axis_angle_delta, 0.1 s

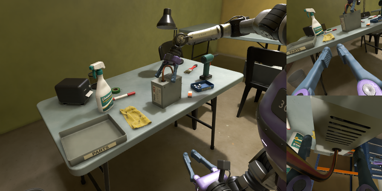R 411 -508 148, 46 37 -81, -60 80 3, 100. L 421 -34 69, 26 -96 3, -96 -26 0, 14. Camera 582 389 548, -5 -88 -48, -99 9 -7

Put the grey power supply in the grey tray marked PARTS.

right position: 0.1 0.2 -0.8; rotation: -0.68 -0.46 -0.58 0.9
left position: 0.0 0.0 0.0
